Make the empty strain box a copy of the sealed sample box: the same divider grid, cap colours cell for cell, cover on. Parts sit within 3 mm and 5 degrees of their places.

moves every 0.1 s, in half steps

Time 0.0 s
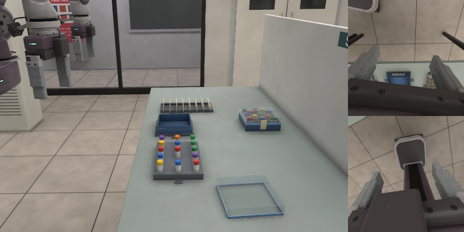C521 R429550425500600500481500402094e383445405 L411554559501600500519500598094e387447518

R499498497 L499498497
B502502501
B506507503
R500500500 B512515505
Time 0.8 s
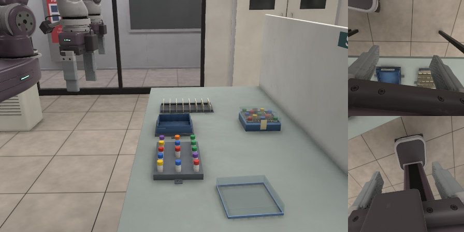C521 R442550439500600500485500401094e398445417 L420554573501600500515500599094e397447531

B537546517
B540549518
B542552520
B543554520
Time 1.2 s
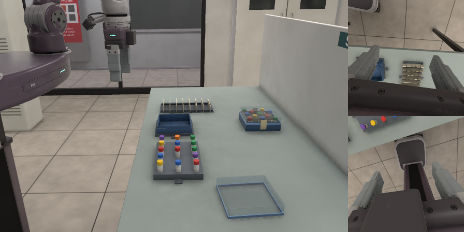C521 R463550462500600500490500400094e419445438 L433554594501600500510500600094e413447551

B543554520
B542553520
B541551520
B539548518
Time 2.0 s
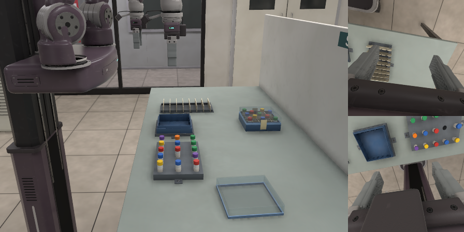C521 R499551512500600499501499400094e457445481 L455554640500600500499500600094e438447592

B516519507
B510512505
B504506502
hold
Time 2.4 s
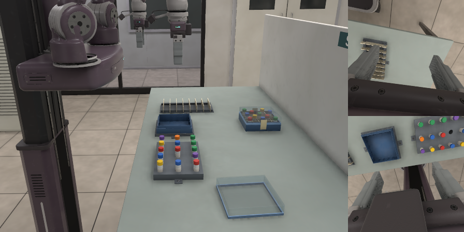C521 R503551517500600499502499400094e462445487 L457554645500600500498500600094e442446598

hold
hold
hold
hold
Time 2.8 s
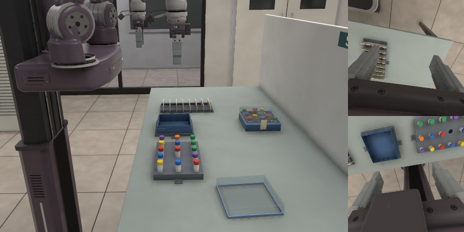C521 R502550517500600499502499400094e462445488 L457554645501600500498500600094e442447599

hold
hold
hold
R508504491500500500460 L506516485500486500460
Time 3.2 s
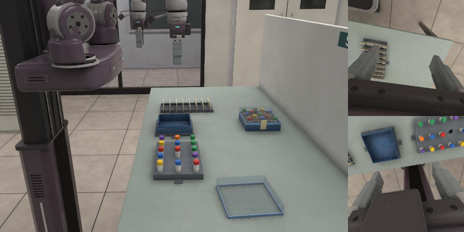C521 R503551517500600499502499400094e462445488 L457554644501600500496500600094e442447599

R519510486500500500460 L518536473500470500460
R533516479500500500460 L530554461500454500460
R544520473500500500478 L537566451500444500460
R551524468 L539572445500440500468
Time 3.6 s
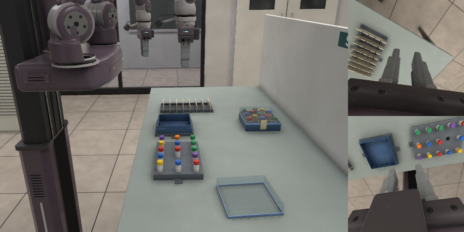C521 R509554513499600499502499400035e468448487 L463565637500600500466500594025e447451602

R552526466501500498500 L539574445501438498500
R553528464 L539574445501438498500
R555528465 L537574446501438498500
R555528465 L538574447501438498500
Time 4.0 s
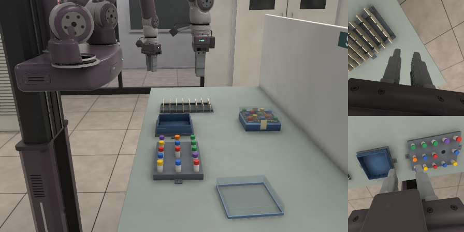C521 R523561505499600500502500400035e477454486 L473584625500600500424500565022e458460606

R555528465 L538574447501438498500
R555526463 L539574445500438500500
R555526463 L537574444500438500500
R553526464 L537574446501440498500
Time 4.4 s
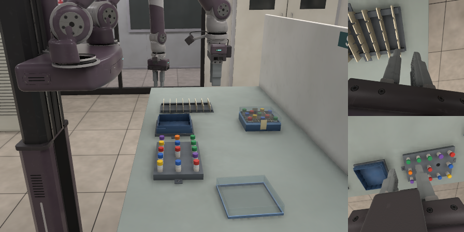C521 R535567498499600500502500400035e486461483 L481601614499600499403499523022e472473607

R552526466e520518494 L534574452503444499500e547574477
R546524470e536534487 L523568468503462499500e525572474
R540520474e529534489 L513560486501480498500e505536485
R528514482e513518495 L504548495e496552489
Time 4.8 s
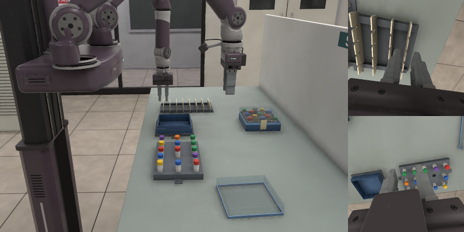C521 R545572492499600500502500400035e494468481 L486616608499600500400499499022e480488603

R516508487e510506498 L501538498e494542493
R508504492 L500520500e497524497
hold
R499498497 L499498497
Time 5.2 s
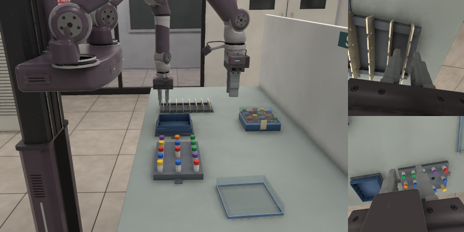C521 R547573492500600500502500400035e496470480 L486620608500600500400500499022e479494603

hold
L498498499500498500500
L498498499
L499498497500500500500
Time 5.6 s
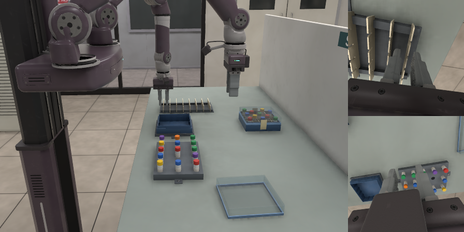C521 R547573491500600500502500400035e496470480 L486620608500600500400500498022e479494603

L499498497
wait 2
R497498497 L496496498
R495496496 L495496496
hold
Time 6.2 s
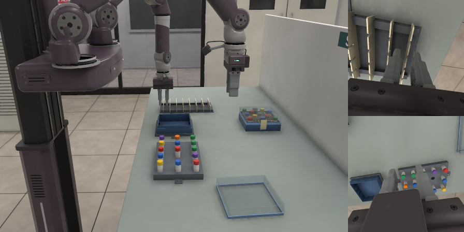C521 R547573491500600500502500400035e496470480 L486620608500600500400500498022e479494602

hold
hold
L498500499
L497502501
L497502501
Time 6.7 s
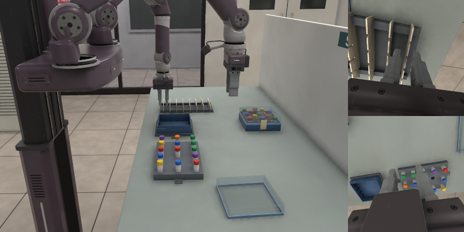C521 R547573491500600500502500400035e496470480 L486620608500600500400500498022e479494603

L496500498500500500478
hold
hold
hold
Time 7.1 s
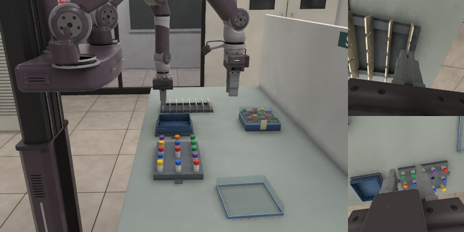C521 R547573491500600500502500400035e496470480 L486621608500600500400500498001e479494603

L499494497
L499476497
L498456495501500498500
L499436478
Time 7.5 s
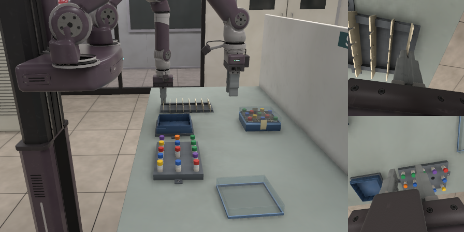C521 R547573491500600500502500400035e496470480 L486616608500600500400500498001e478490602

L500428454
L504452421
L507484394
L506498381499500502500
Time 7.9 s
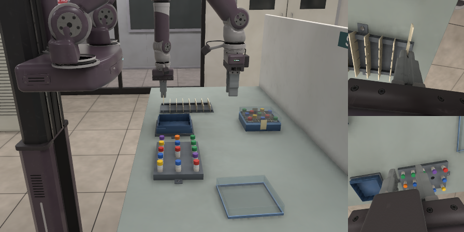C521 R547573491500600500502500400035e496470480 L487606592501600501400501498001e479480588

L507500379
L509500380
L509500380
L509498380
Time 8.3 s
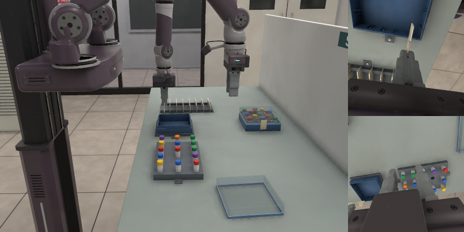C521 R547573491500600500502500400035e496470480 L489607566500600501400500498001e482480565

L510498387498500499500
L507500409
L504500436
L504498467
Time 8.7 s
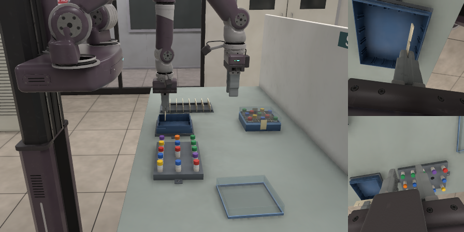C521 R547573491500600500502500400035e496470480 L490607547500600502400500498001e483481548

hold
R497498501 L499498497
hold
L498500499498500499500
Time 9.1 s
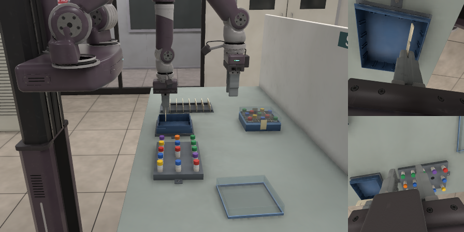C521 R547573491500600500502500400035e496470480 L491607545500600501400500498001e483481547

L494506498
L491512496
L491516496500498500500
L496518500
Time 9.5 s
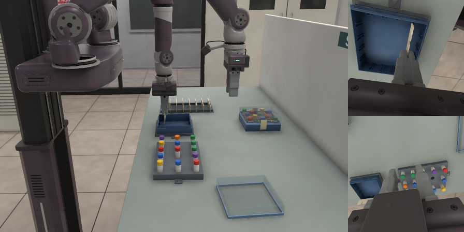C521 R547573491500600500502500400035e496470480 L490610545500600500400500498001e481483547

L497520501
L498520499
L498522499
L497524501
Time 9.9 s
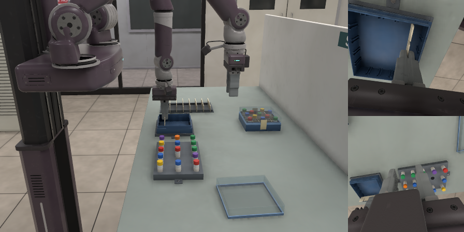C521 R547573491500600500502500400035e496470480 L490614545500600500400500497001e481488547

L497526501
L498526499
L498516499
L498504499
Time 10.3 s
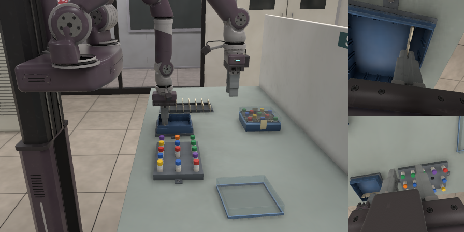C521 R547573491500600500502500400035e496470480 L490620545500600500400500497001e481493547

hold
hold
L498500499500500500515
hold
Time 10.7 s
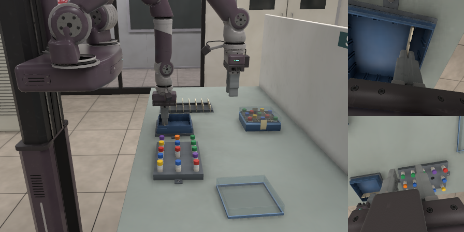C521 R547573491500600500502500400035e496470480 L490620545500600500400500497003e481493547

hold
hold
L498482504
L499454508
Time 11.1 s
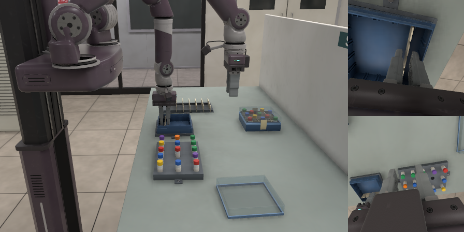C521 R547573491500600500502500400035e496470480 L490619545500600500400500497016e481492547

L502446536
L504460580
L506480616
L505494629
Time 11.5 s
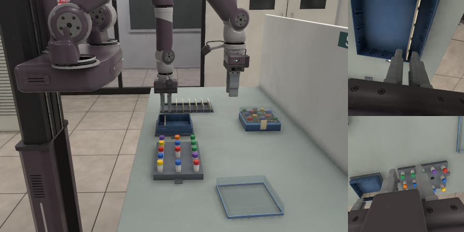C521 R547573491500600500502500400035e496470480 L491610557500600499400500497016e481484561

L503500632
L504500631
L505500629
L504502626
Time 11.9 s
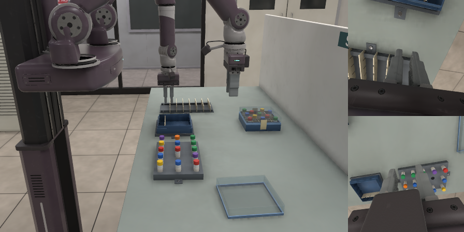C521 R547573491500600500502500400035e496470480 L493610585500600499400500498016e484483585

L500514609
L498534580
L495546546
L495548517
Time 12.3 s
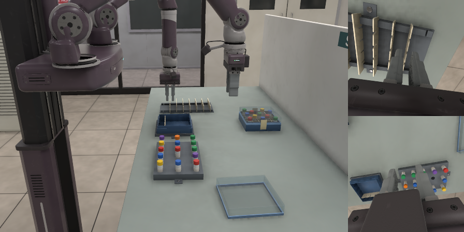C521 R547573491500600500502500400035e496470480 L494614607500600499400500497016e486489603

L496536500
L495516496
hold
L498498499
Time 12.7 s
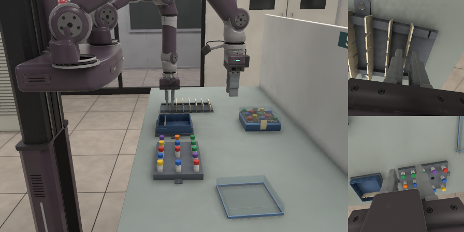C521 R547573491500600500502500400035e496470480 L494620608500600500400500497016e487494603

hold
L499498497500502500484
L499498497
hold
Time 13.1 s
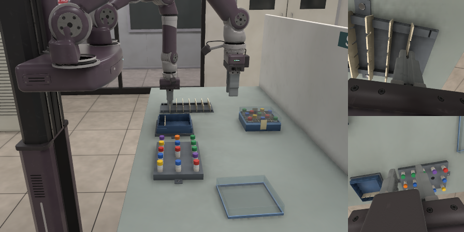C521 R547573491500600500502500400035e496470480 L494620608500600500400500498001e487494603

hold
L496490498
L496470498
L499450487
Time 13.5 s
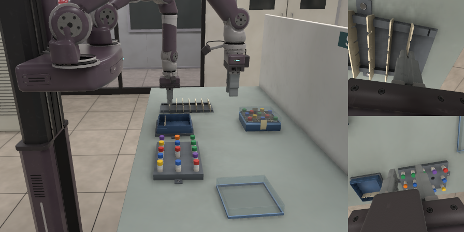C521 R547573491500600500502500400035e496470480 L494618608500600500400500498001e487491603

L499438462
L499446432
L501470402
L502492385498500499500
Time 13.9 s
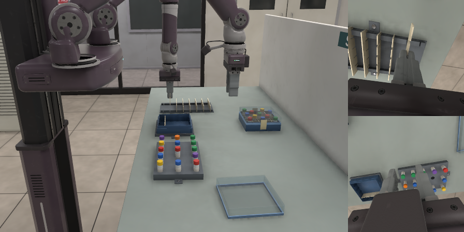C521 R547573491500600500502500400035e496470480 L494608598500600501400500498002e488481591

L502498381
L502498381
L503500379
L504500382
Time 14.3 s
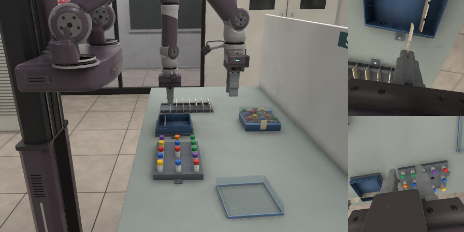C521 R547573491500600500502500400035e496470480 L495608573500600501400500498001e487482568

L503500383
L504500395
L502498420498500499500
L503498449
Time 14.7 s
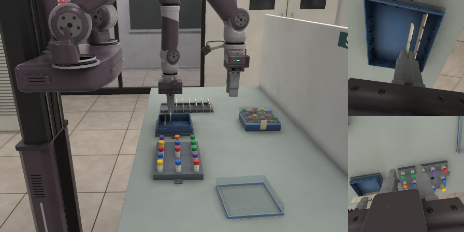C521 R547573491500600500502500400035e496470480 L496608548500600501400500498001e488482549

L500498476
hold
L500498500
hold
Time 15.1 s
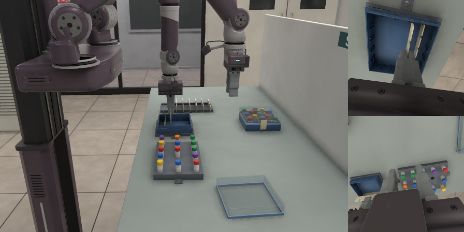C521 R547573491500600500502500400035e496470480 L496608545500600500400500498001e487482547

L498504499
L500512500
L499518502500498500500
L499520502
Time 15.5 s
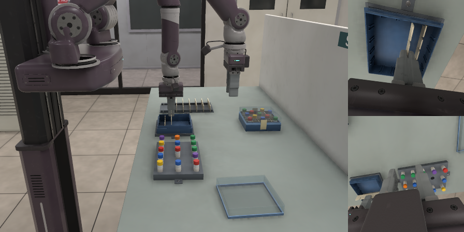C521 R547573491500600500502500400035e496470480 L496611545500600500400500498001e488485547

L497522501
L498524499
L500526500
L500528500
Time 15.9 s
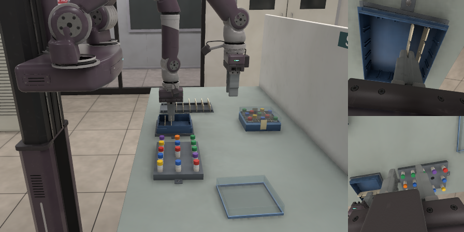C521 R547573491500600500502500400035e496470480 L496617545500600500400500497001e488490547

L500522500
L498510499
L498502499
L498502499500500500500
